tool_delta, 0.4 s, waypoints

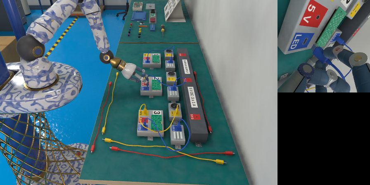R 30 700 1019, 82 57 -8, 57 -82 -2, 20, tips 0 28 101, 14 0 145, -12 0 145. Base. Camera 780, -1 61 80, 100 2 0

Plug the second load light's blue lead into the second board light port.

R501488501497501500486t500500500i483499491m518499491 B500501500
